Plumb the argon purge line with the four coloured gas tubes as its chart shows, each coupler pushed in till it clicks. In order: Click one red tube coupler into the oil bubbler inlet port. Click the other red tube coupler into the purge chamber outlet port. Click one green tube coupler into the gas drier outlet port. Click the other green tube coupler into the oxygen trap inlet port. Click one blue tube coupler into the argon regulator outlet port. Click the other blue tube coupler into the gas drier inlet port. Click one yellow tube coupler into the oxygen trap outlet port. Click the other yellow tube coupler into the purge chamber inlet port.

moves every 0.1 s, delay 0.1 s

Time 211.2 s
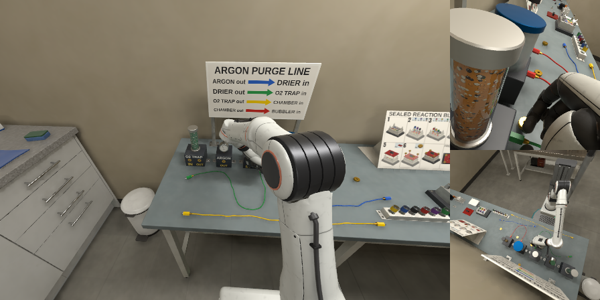C538 R543648405504597525599500486013t519541655i525590657m509562595r486560582l468558574e532545296

R483480476500485500500t503495500m500500508r501496506l502498507
R478483481500483500500t502500500i500502500r500498505l501499506
R472489486500482500500
R467494491500481499500t501501500m500500501r500500503
R464497494500481499500r500501502l501500501
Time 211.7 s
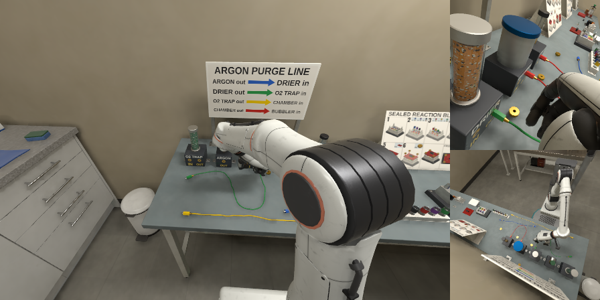C538 R530641396497597526599499516025t523534654i524599656m509562605r486556591l469555584e534539279

R462500496500481500500r500501502
R462501497500481500500
R462501497501481500500
R462500498501481500500
R462499498501482500500
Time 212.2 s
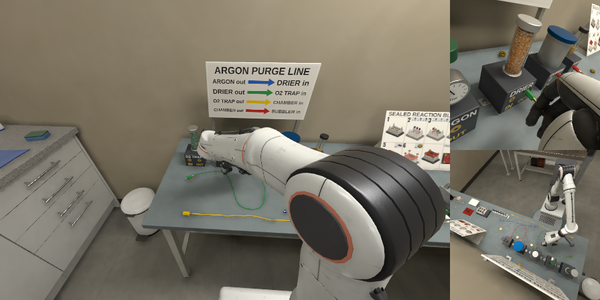C538 R509641393491597524587496550024t524534654i524599656m509562605r486557593l470555584e533538275

R462500498500482500500
R462500497501481501500
R462500498501481501500
R462500498501481501500
R462501498501481500500
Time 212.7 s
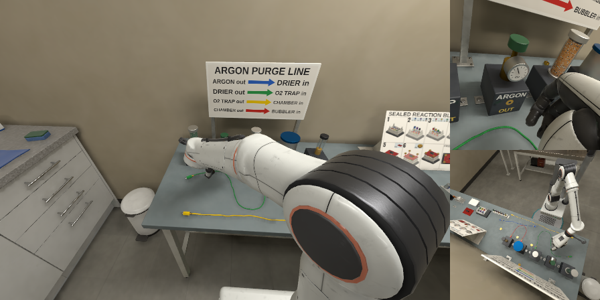C538 R487641392484597521564494576024t524534654i524599656m509562605r486557593l470555584e532538273

R463501498501481500500
R462501498501481501500
R465505499501482501500
R467510500501482501500
R473514501501484502500
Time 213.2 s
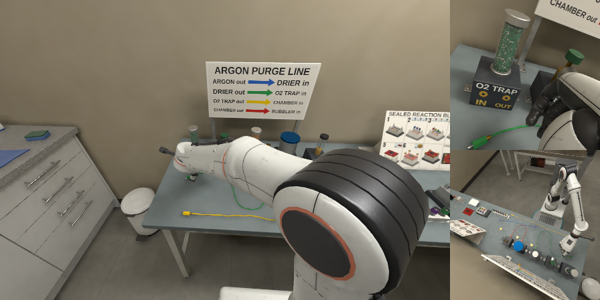C538 R467644391480597515534492594024t524534654i524599656m509562605r486557593l470555584e529539276

R480514501500488502500
R487512501500492501500
R492509501501494501500
R497505501
hold
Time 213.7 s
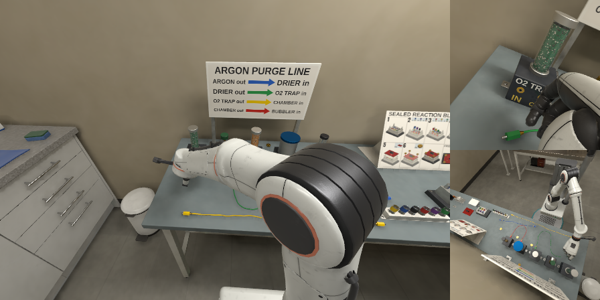C538 R457651391477597512516492598024t524534654i524599656m509562605r486557593l470555584e526540279

R501499500500500501500
hold
hold
R500503506500499500500t500503500i500497500
R500506511i500498499
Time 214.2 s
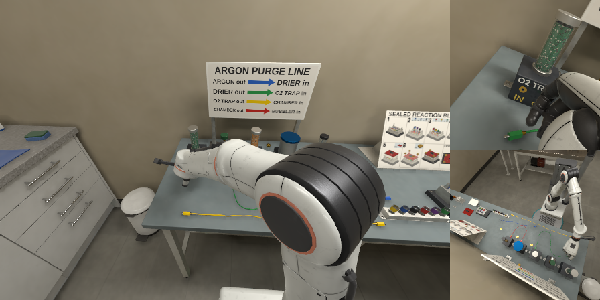C538 R457651391476596512516492598024t524535654i524598656m509562605r486557593l470555584e526540280

R500505509500499500500t501508498i501493497m500500497r500501497l500501497
Rt500501500i500499500m499500500r500500501l500501500
R501498499t500504499i500495499m500500498r500500499l500500499
Rt500497501i500502502m500500502r500500502l500499502
R500500500t500500501i500499501
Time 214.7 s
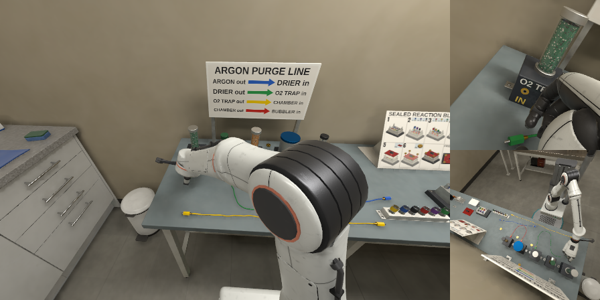C538 R457653394476596511515492599015t524541654i524593655m509562603r486557592l470556583e525541282

R500505506500499501500t500503501i500497501
R499511511t500505500i500495500
R500514510500499500500t500505500i500495500
R500513505i500495500
R500509501i500495500
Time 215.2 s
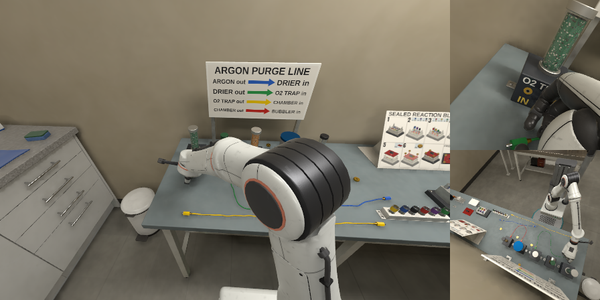C538 R456659398476596510513493599009t524545655i525588657m509561605r486557594l469555585e522544287

R500506500t500502500i500495500
Rt500497500i501495500
R501500499i501495500
Rt501503498i501497498r500500499l501500499
Rt501513495i501491494m500500496r500500496l501501497
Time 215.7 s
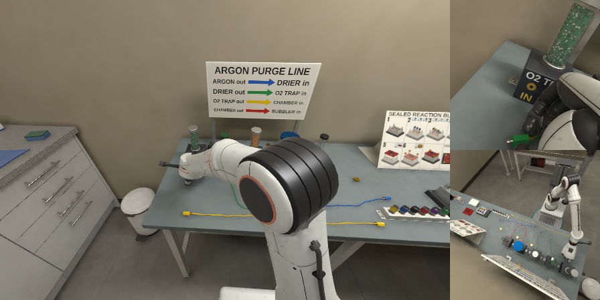C538 R456661398476596511513492599007t524543655i526582657m509561605r486557594l469555585e521544288

Rt502521492i503484491l501501496
Rt502518493i503485492m500500495r500500496l501501496
Ri503484491m500500495r500500496l501501496
Rt501517493i503482490r500500496
Rm500500496r500501496l500501497
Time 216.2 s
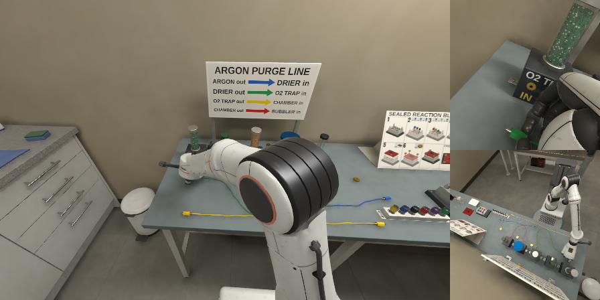C538 R456661398476596511513492599000t525552653i526580656m509562598r486557587l470557579e521544288

Rm500500496r500501496l500501497
hold
Rm500500496r499501496l500501497
hold
Ri504482488m500501497r499502498l500501498
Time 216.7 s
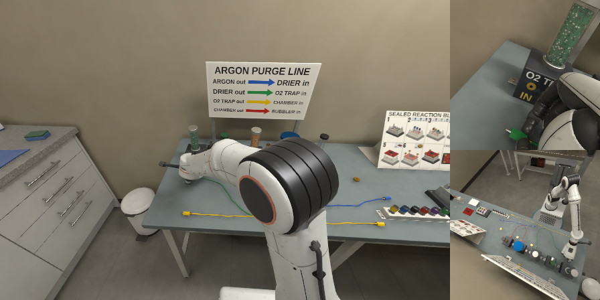C538 R456661398476596511513492599000t525552654i526579657m509562592r486558581l469559574e521544288

R501498499
R501494499m500502498r500502499
R501489499500501500500
R500485498500505500500
R500483497500509500500
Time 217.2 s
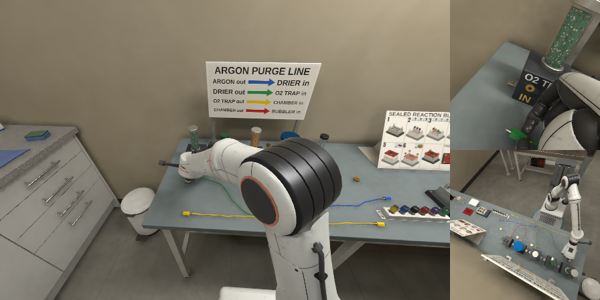C538 R456658398476596511515492599000t525552654i526579656m509564589r486560580l469559573e522543286

R499483497500512500500
R500485497499515500500
R499489495499517500500
R499492494499519500500
R498494494499519500500
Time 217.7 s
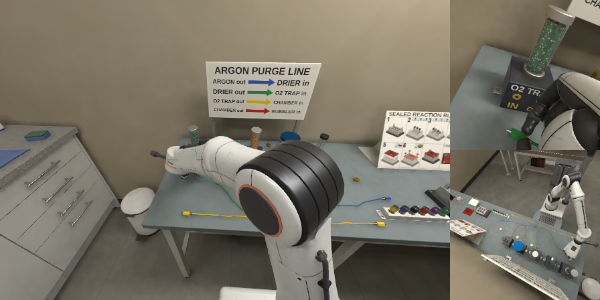C538 R456651397478596516540493591000t525552654i526579656m509564589r486560580l469559573e519543285

R498495494499519500500
R498496494499519500500
R498496495499519500500
R498496494499519500500
R499497494499519500500
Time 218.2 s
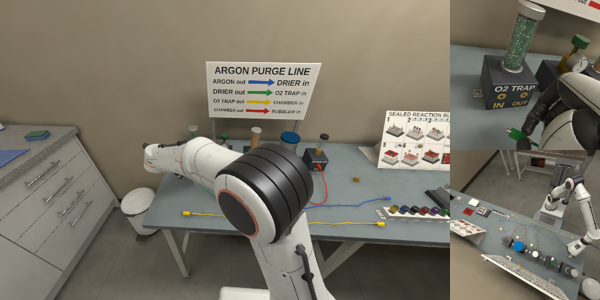C538 R455648394484596522570495571000t525552654i526579656m509564589r486560580l469559573e512547287

R498498494499519500500
R498498495499519500500
R498498496499519500500
R498498496499519501500
R498499496499519501500
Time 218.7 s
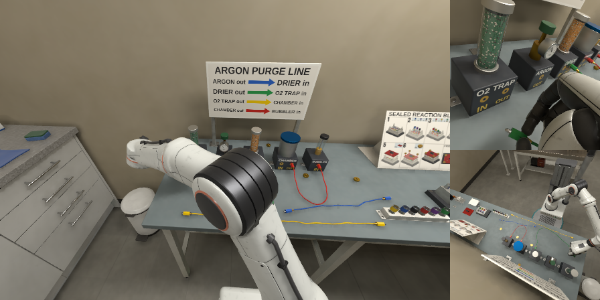C538 R454647392492596525591497542000t525552654i526579656m509564589r486560580l469559573e503554293

R499500497499519501500
R499500499499518501500
R499501500500518501500
R499502500500516501500
R499503501500512500500
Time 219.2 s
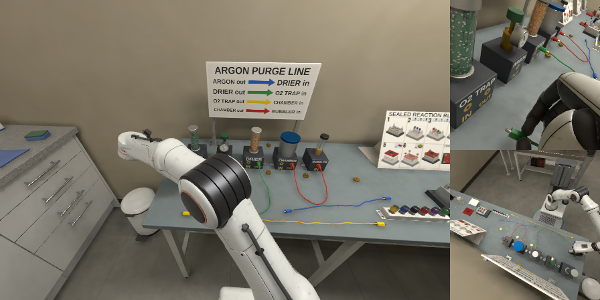C538 R453647391498596526600499509000t525552654i526579656m509564589r486560580l469559573e496563300

R500502502500509500500
R500502501500506501500
R501500500500503501500t500516492i504481487
hold
hold
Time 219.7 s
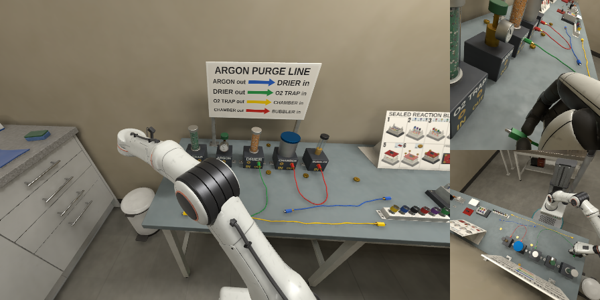C538 R453648392501596526600500496000t525552654i527579657m509564589r486560580l469559573e494566302

hold
R500501507500501500500
R500503516499503500500
R500505523499504500500
R501505526499503500500
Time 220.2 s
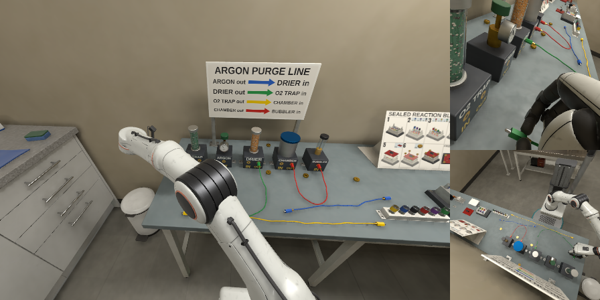C538 R453649398502597525600500492000t525552654i527579657m509564589r486560580l469559573e491573308

R501504525499502500500
R501502522500502501500
R500501516
R501500511
R501499508501500500500
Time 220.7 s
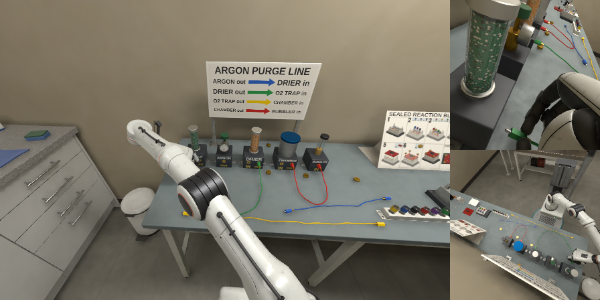C538 R453651408503597523599500489000t525552654i527579657m509564589r486560580l469559573e488587316

R501499506
R501499506
R502498506
R502497506
R502498508
